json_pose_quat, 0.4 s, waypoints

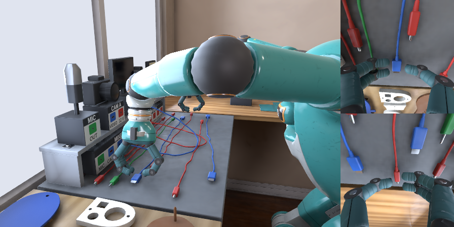R 531 -345 22, 2 -19 -98, 99 13 -1, 17, tips 0 -17 128, 12 16 129, -12 17 129. L 553 291 13, 1 19 -98, -100 0 -1, 28, tips 0 23 129, 12 -22 130, -12 -22 131. Base. Camera 308 833 346, 26 -93 -27, -96 -27 -1
{"right": {"position": [0.531, -0.345, 0.022], "rotation": [0.070, 0.656, 0.749, -0.067], "gripper": 0.017, "thumb": [0.000, -0.017, 0.128], "index": [0.012, 0.016, 0.129], "middle": [-0.012, 0.017, 0.129]}, "left": {"position": [0.553, 0.291, 0.013], "rotation": [0.071, -0.704, 0.704, 0.065], "gripper": 0.028, "thumb": [0.000, 0.023, 0.129], "index": [0.012, -0.022, 0.130], "middle": [-0.012, -0.022, 0.131]}, "base": [0.000, 0.000, 0.000]}

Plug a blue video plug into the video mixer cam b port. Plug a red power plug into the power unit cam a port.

{"right": {"position": [0.530, -0.344, 0.004], "rotation": [0.071, 0.651, 0.753, -0.066], "gripper": 0.021, "thumb": [0.000, -0.020, 0.129], "index": [0.012, 0.019, 0.131], "middle": [-0.012, 0.018, 0.131]}, "left": {"position": [0.552, 0.291, 0.000], "thumb": [0.000, 0.024, 0.129], "middle": [-0.012, -0.022, 0.130]}}
